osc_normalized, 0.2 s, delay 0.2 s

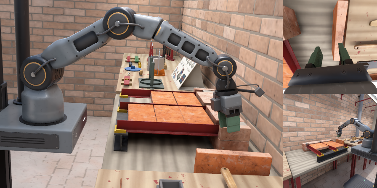R 673 -106 944, 20 -6 -98, 16 -98 9, 48. Base. Camera 376 -1087 1298, 1 96 -26, 100 0 6

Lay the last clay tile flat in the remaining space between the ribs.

[0.016, -0.047, -0.110, 0.038, 0.037, -0.101, -0.02, 0.000, 0.000, 0.000]
